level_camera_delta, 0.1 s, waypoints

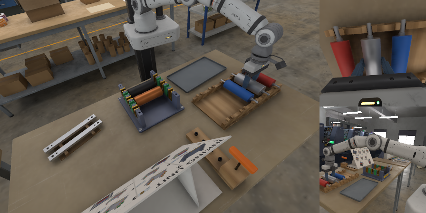R 368 512 585, -1 100 0, -84 -1 -54, 47. Base. Camera 552, -7 73 68, 100 9 0

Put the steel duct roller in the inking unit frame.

R500499500500500500490
